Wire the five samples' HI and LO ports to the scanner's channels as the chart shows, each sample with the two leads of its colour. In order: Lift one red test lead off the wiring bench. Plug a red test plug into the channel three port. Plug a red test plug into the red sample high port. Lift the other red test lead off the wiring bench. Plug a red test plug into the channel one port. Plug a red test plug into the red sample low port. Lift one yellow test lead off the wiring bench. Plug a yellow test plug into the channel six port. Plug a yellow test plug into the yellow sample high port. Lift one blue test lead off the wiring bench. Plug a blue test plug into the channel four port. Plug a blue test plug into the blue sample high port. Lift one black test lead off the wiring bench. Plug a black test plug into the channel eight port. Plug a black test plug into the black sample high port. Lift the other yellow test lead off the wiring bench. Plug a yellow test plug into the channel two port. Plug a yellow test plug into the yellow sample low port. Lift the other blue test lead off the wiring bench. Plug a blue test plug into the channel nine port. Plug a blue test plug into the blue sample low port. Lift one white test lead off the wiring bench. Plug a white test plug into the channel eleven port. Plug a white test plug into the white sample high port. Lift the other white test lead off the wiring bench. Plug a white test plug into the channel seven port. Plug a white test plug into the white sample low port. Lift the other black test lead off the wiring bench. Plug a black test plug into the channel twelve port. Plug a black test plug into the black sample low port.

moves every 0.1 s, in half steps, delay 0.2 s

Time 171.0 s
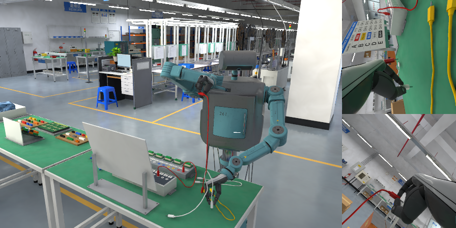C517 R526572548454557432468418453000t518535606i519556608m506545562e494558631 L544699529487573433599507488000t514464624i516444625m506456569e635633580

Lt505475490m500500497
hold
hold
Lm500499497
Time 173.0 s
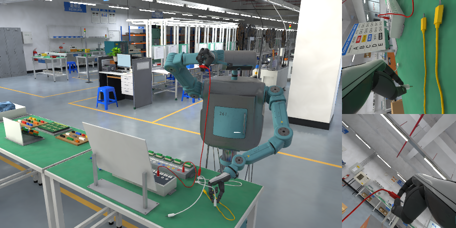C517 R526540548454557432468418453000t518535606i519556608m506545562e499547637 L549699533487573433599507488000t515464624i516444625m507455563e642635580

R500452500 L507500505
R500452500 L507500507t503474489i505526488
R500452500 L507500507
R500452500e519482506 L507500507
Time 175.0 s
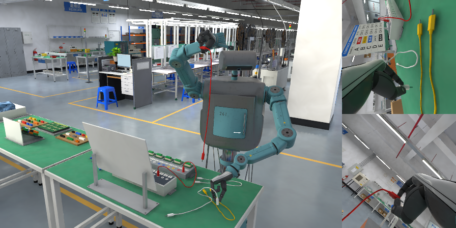C517 R526521548454557432468418453000t518535606i519556608m506545562e505541639 L552699536487573433599507488000t513464624i516444626m507455563e646636580

Rt503517491
hold
hold
hold
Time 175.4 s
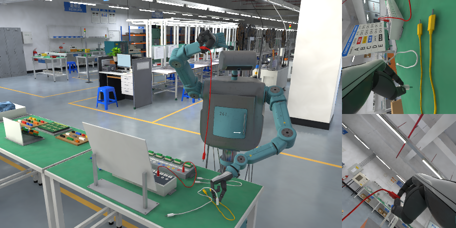C517 R526521548454557432468418453001t518535606i519556608m506545562e505541639 L552699536487573433599507488000t513464624i516444626m507455563e646636580

hold
hold
hold
hold
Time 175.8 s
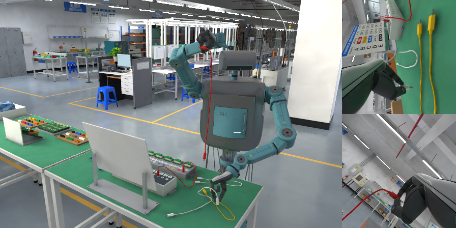C517 R526521548454557432468418453001t518535606i519556608m506545562e505541639 L552699536487573433599507488000t513464624i516444626m507455563e646636580

hold
hold
hold
hold
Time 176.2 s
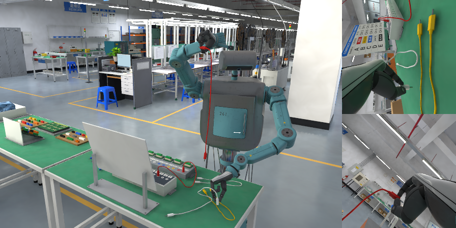C517 R526521548454557432468418453001t518535606i519556608m506545562e505541639 L552699536487573433599507488000t513464624i516444626m507455563e646636580

hold
hold
hold
L490500487
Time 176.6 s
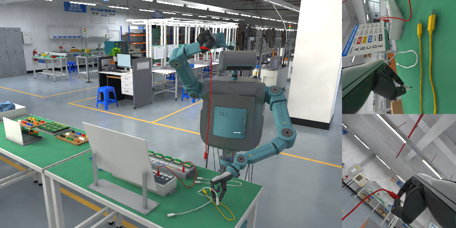C517 R526521548454557432468418453001t518535606i519556608m506545562e505541639 L552699536487573433599507488000t513464624i516444626m507455563e646636580

L477500475
L466500466
L462500461
L461502457
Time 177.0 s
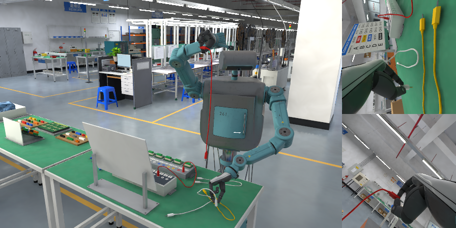C517 R526521548454557432468418453001t518535606i519556608m506545562e505541639 L549699532487573433599507488000t513464624i516444626m507455563e643635580

L463504459
L466508464
L475518473502500498500
L479512473500500500500
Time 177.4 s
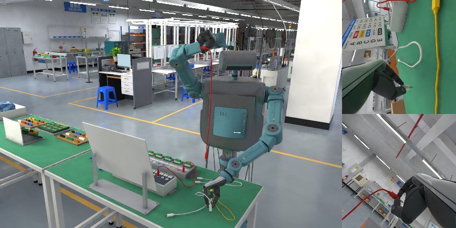C517 R526521548454557432468418453001t518535606i519556608m506545562e505541639 L541700524487573433599507488000t513464624i516444626m507455563e629631580

L485504478
L490496487
L495496495
hold
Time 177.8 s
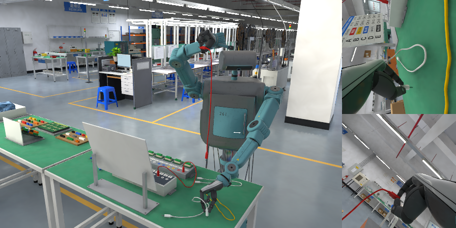C517 R526521548454557432468418453001t518535606i519556608m506545562e505541639 L537703519487574434599507488000t513464624i516444626m507455563e611629587

L500502498498500500500
hold
L500502500500500500500
hold
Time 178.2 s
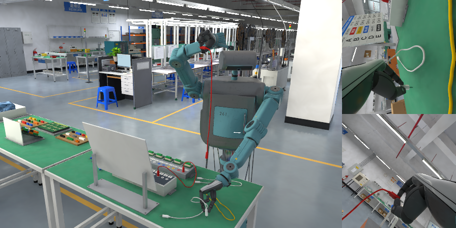C517 R526521548454557432468418453001t518535606i519556608m506545562e505541639 L537702518487573433599507488000t513464624i516444626m507455563e609629590

hold
hold
hold
hold
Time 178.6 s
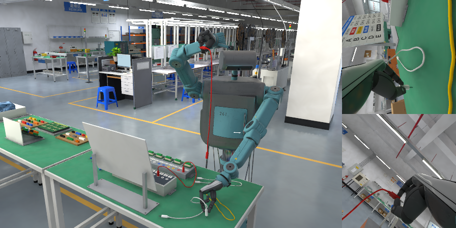C517 R526521548454557432468418453001t518535606i519556608m506545562e505541639 L537702518487573433599507488000t513464624i516444626m507455563e608630590

hold
L500500500
hold
hold
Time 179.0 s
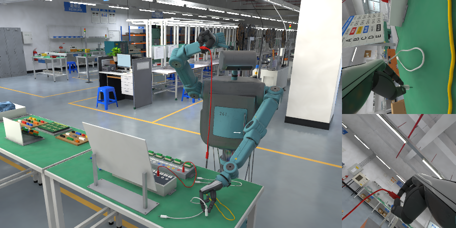C517 R526521548454557432468418453001t518535606i519556608m506545562e505541639 L537702518487573433599507488000t513464624i516444626m507455563e608630590

hold
L509512509e529496477
L512514518
L510504517
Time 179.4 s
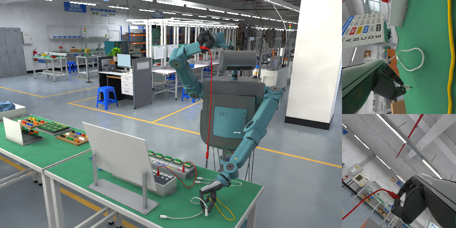C517 R526521548454557432468418453001t518535606i519556608m506545562e505541639 L537702519487573433599507488000t513464624i516444626m507455563e608630590

L505496509
hold
hold
hold
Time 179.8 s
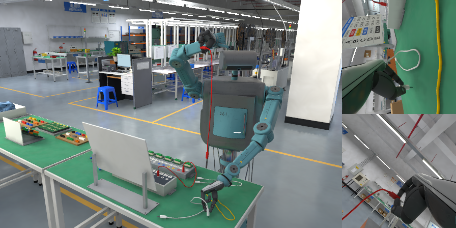C517 R526521548454557432468418453001t518535606i519556608m506545562e505541639 L539704522487573433599507488000t513464624i516444626m507455563e618631585

hold
hold
hold
Lt504482493i503518492m500500502
Lt503498499i501501498m500501505
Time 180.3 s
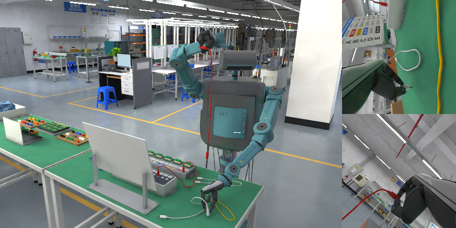C517 R526521548454557432468418453001t518535606i519556608m506545562e505541639 L539704521487573433599507488000t513464624i516444626m507455563e618631585

Lt502509500i499490499m500503508
Lt502510501i499488500m500501509
Lt501510500i499488500
Lt500505500i499495500
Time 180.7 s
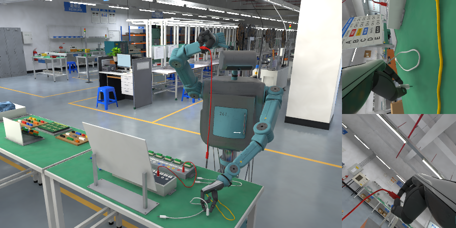C517 R526521548454557432468418453001t518535606i519556608m506545562e505541639 L539704521487573433599507488005t515468624i516439625m507457569e618631585

Lt500501500i500499500
Li500502500m500500501
L501494506
L503482512
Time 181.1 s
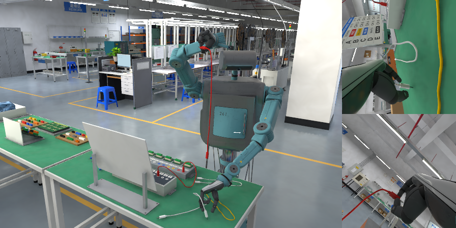C517 R526521548454557432468418453001t518535606i519556608m506545562e505541639 L539704521487573433599507488016t515475624i515431625m507457574e618631585

L504464515
L504456521
L506456537
R500504500 L508460553502498500500
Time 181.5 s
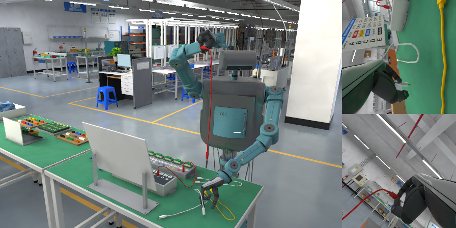C517 R526521548454557432468418453001t518535606i519556608m506545562e505541639 L539699524487573433599507488015t515474624i515432625m507457574e625632582

R500526500 L500452564502490498500
R500552500 L487444573504480498500
R498574500 L473436575506472499500
R498586500 L467436575508468497500
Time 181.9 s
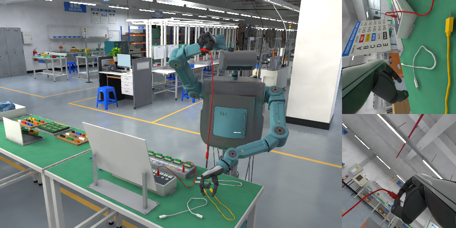C517 R526524548454557432468418453001t518535606i519556608m506545562e504541639 L540691534489574433599507491015t515474624i515433625m507457574e635634580

R500592500e477526491 L471438575510468497500e448496512
R500592500e479524491 L478440578510468497500
R500592500e481528488 L491444573508466497500
R502592500e486532482 L496450562509466495500
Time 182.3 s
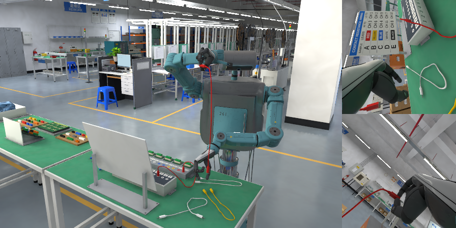C517 R526543548454557432468418453001t518535606i519556608m506545562e499547637 L535676551506578438599505516015t515474624i515433625m507457574e629636583

R500592500e488534482 L497462526509468495500e451478508
R500588498e490532483 L491472489506472497500e456460497
R500572498 L488486466504482497500e469456490
R500552500 L487492460e481460488
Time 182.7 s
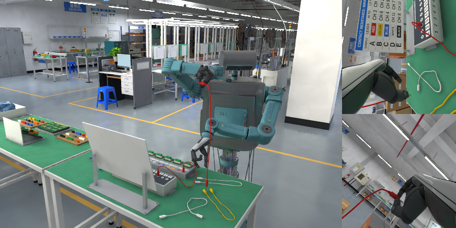C517 R526560548454557432468418453001t518535606i519556608m506545562e495553634 L534667561520581445593502536015t515474624i515433625m507457574e619634586

R502528500 L491496473e493476491
Le498492496
R500500500 L500500498
Rt504517490i504483487
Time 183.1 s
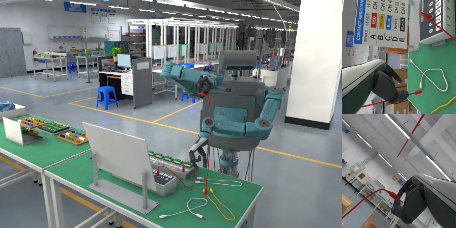C517 R526572548454557432468418453001t518535607i519556608m506545562e494558631 L532665554525582449590499543015t515474624i515433625m507457574e615626584

hold
hold
hold
hold
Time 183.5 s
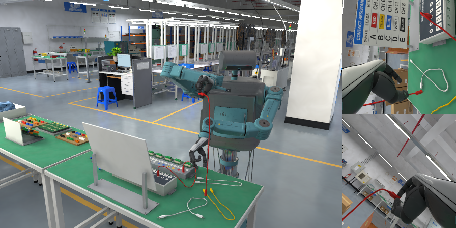C517 R526572548454557432468418453001t519535606i519556608m506545562e494558631 L532665554525582448590500543015t515474624i515433625m507457574e615626584

hold
hold
hold
hold
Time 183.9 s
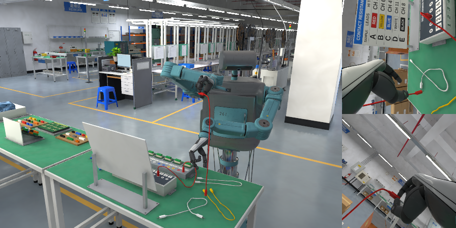C517 R526572548454557432468418453001t519535606i519556608m506545562e494558631 L532665554525582448590500543015t515474624i515433625m507457574e615626584

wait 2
L505512495500508502500e515496490
L510526487500518502500e534500482
L514536482502526502500
L515540480502532504500
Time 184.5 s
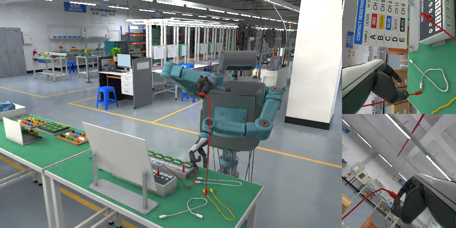C517 R526572548454557432468418453001t519535606i519556608m506545562e494558631 L532666554524582448591500541015t515474624i515433625m507457574e616626583

L517542480502532504500
L517542480502532504500
L517540478502532504500
L517542476500532504500
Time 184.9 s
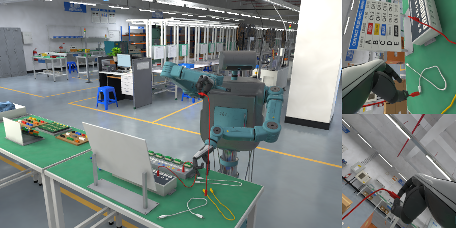C517 R526572548454557432468418453001t519535606i519556608m506545562e494558631 L535673550512582445597502524015t515474624i515433625m507457574e626628579

L514546467500526504500
L509546459502520502500
L503538460
L498526466
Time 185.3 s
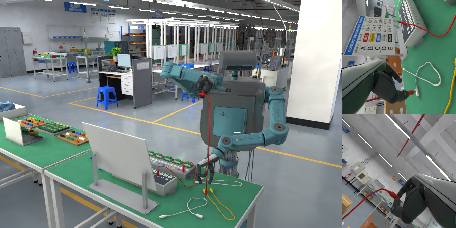C517 R526572548454557432468418453001t519535606i519556608m506545562e494558631 L538683544496583444600504500015t515474624i515433625m507457574e634629578

Rt502517490 L498514482
hold
L500500500
hold
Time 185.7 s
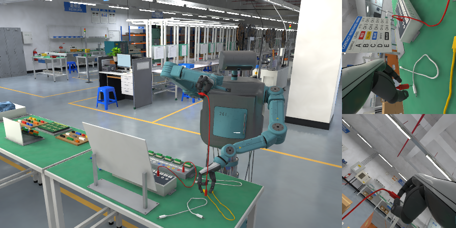C517 R526572548454557432468418453001t519535606i519556608m506545562e494558631 L538689537494583445600505495015t515474624i515433625m507457574e632629578

hold
hold
L500500500498500502500t500495500i500503500
L500500498
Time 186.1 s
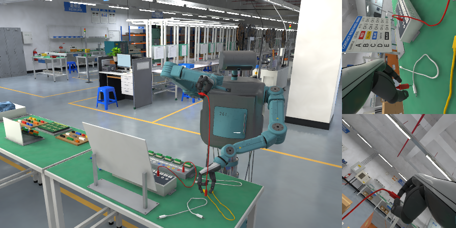C517 R526572548454557432468418453001t519535606i519556608m506545562e494558631 L538689537494583445600505496015t515474624i515433625m507457574e632629578

Lt500495500i500504500
Lt500496500i500504500
Lt500496500
Lt499496500i500504500
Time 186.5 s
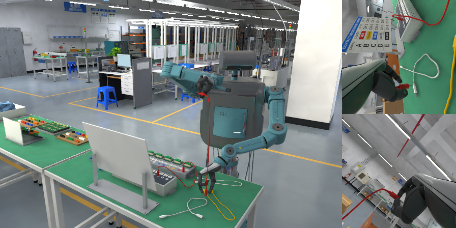C517 R526572548454557432468418453001t519535606i519556608m506545562e494558631 L538689537493582444600505495010t516470624i515435625m507457574e632630578

Lt499496500i500504500
Lt500496500i501504500
Lt500495500i500504500
Lt501492497i501508497m500500499
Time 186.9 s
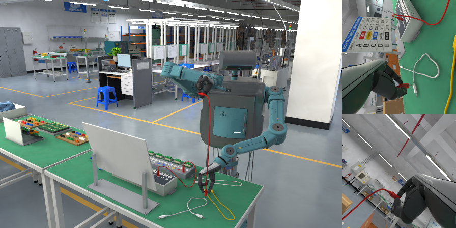C517 R526572548454557432468418453001t519535606i519556608m506545562e494558631 L538689537493582444600505495002t515465624i516440625m507457574e632629578

Lt502483493i503517493m500500497
Lt503475489i505524489
Lm500500497
Lm500500497
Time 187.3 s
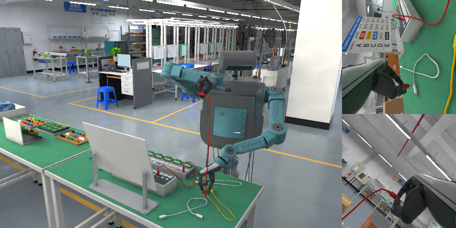C517 R526572548454557432468418453001t519535606i519556608m506545562e494558631 L538689537493582444600505495000t515463624i516442625m507456573e632629578

Lm500500497
Lm500500497
hold
R502500500502500496500 L504486498m500500497
R504498500505500493500 L510460499
R508498497508498487500 L528440499500492500500m500500497e537472478
